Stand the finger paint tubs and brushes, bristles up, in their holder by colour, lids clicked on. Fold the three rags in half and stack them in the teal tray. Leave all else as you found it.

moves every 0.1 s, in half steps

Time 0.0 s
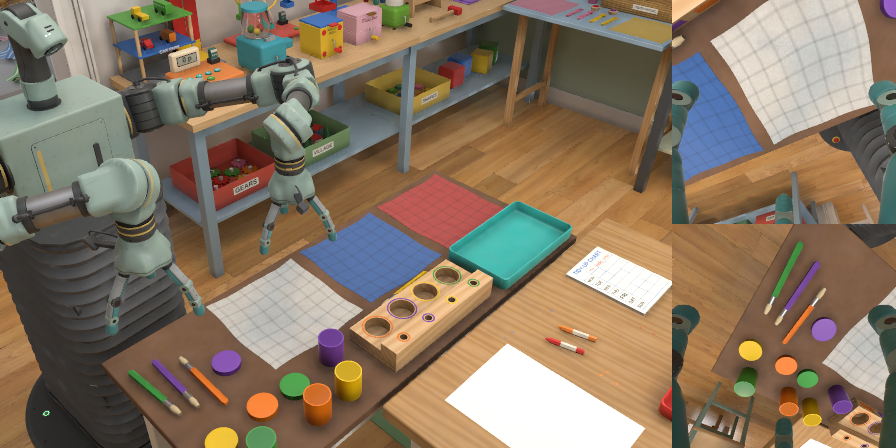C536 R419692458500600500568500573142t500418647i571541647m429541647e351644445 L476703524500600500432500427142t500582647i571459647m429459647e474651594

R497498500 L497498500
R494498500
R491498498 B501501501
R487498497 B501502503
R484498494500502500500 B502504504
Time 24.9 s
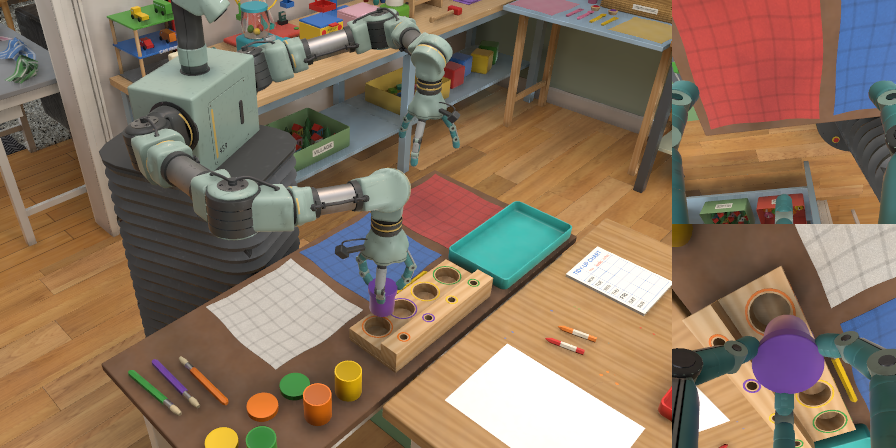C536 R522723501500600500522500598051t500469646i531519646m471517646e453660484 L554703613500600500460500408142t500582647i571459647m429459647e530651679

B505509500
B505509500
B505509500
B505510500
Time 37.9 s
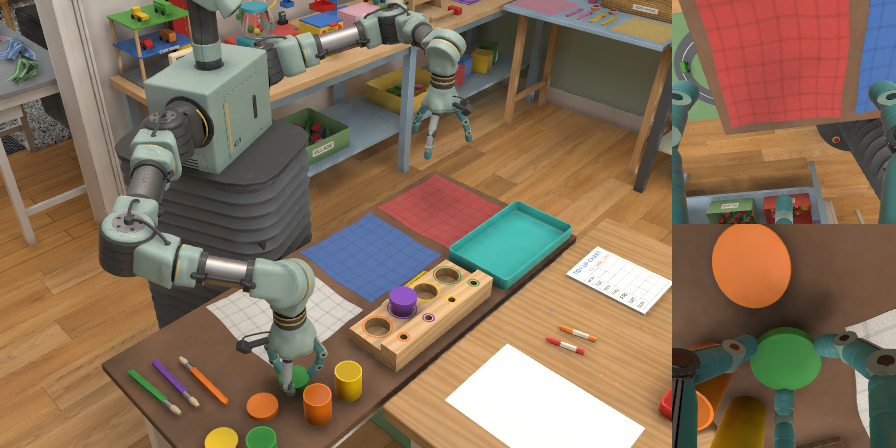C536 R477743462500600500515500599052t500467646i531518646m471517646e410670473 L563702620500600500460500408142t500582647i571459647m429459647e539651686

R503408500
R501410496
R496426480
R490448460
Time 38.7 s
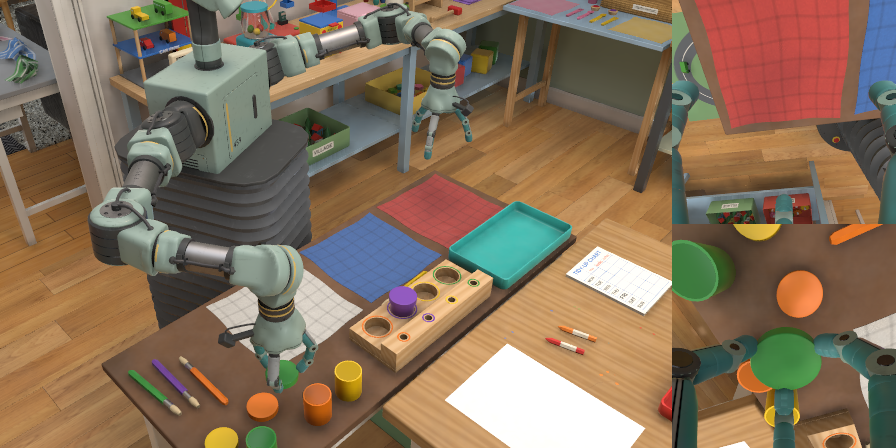C536 R473726449500600500515500599052t500467646i531518646m471517646e408664473 L563702620500600500460500408142t500582647i571459647m429459647e539651686

R474500408
R475500410
R477500411
R477502417
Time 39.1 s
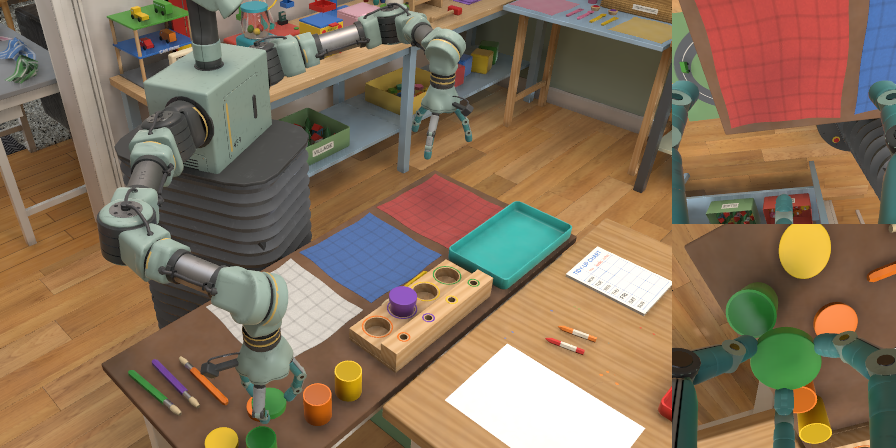C536 R468726433500600501515499599052t500467646i531518646m471517646e412664473 L563702620500600500460500408142t500582647i571459647m429459647e539651686

R481508433
R488516453
R494522473
R499522486
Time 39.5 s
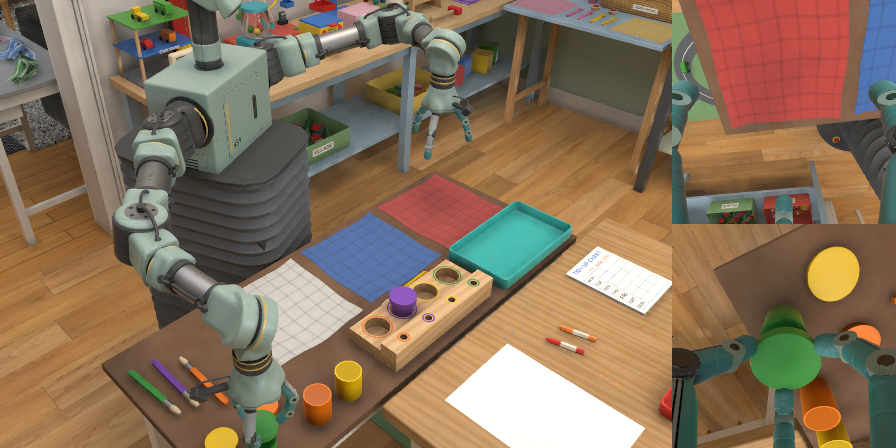C536 R465729422500600500515500599052t500467646i531518646m471517646e417665474 L563702620500600500460500408142t500582647i571459647m429459647e539651686

R500516497
hold
hold
hold
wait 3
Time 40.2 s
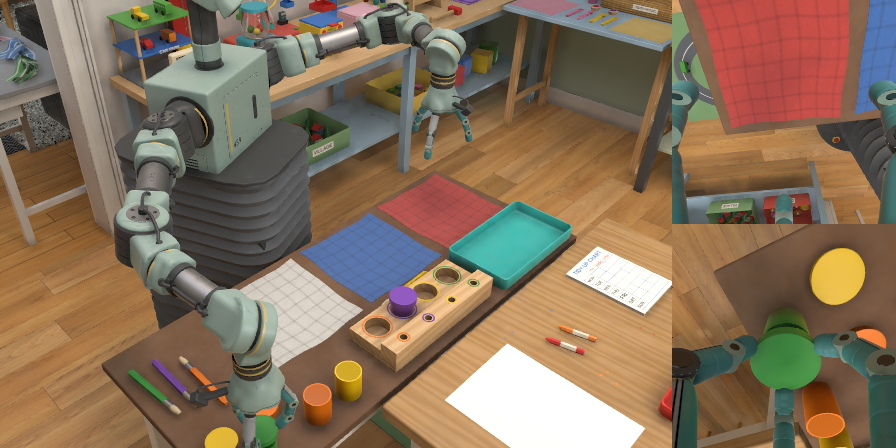C536 R465730422500600500515500599052t500467646i531518646m471517646e418666474 L563702620500600500460500408142t500582647i571459647m429459647e539651686

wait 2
R502504504501500498500
R500508503503500497500
R499512504504500495500i467478482
R500512503
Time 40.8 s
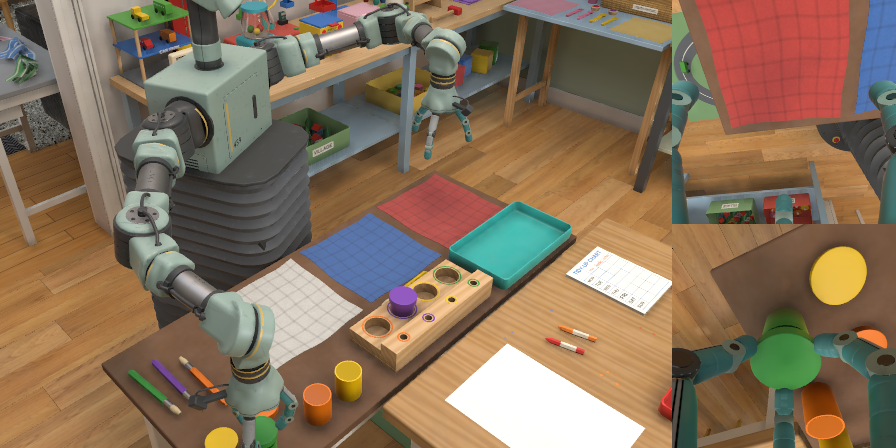C536 R465732422502600501515499599052t500467646i531518646m471517646e417666473 L563702620500600500460500408142t500582647i571459647m429459647e539651686

R500512503502500494500
R500512503
R500508503501500496500
R502504504
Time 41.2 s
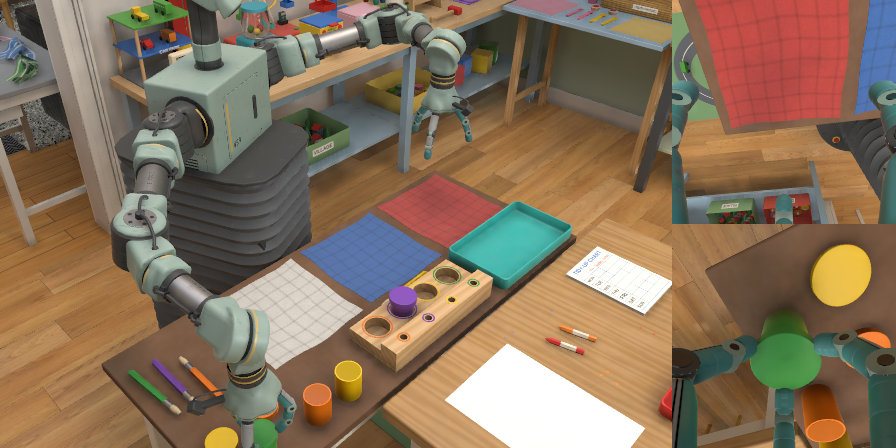C536 R465734422504600502515497599052t500467646i531517646m471517646e416668473 L563702620500600500460500408142t500582647i571459647m429459647e539651686

hold
hold
R500504503
R500508503
R500510503
